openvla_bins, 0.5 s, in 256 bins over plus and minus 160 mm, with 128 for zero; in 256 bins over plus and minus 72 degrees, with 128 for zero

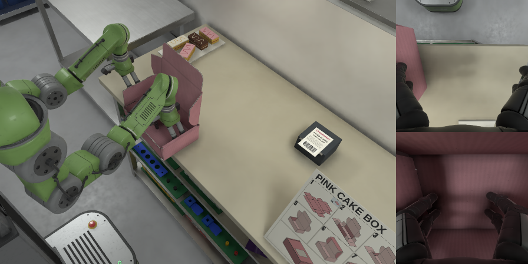R -113 2 1335, -2 60 80, -65 -61 45, 90, tips 18 -53 146, 18 53 146, -18 53 147, -18 -53 147. L -297 -195 1426, -2 61 79, -64 -62 46, 126, tips 19 101 127, 18 -99 131, -18 -99 131, -18 103 128. Base. Camera 1958, 2 -61 -79

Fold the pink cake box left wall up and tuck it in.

128 128 128 128 128 128 189 128 128 128 128 128 128 128 128 128 128 128 128 132 132 124 128 128 128 255 127 115 139 128 144 139 128 142 138 128 114 137 128 128 128
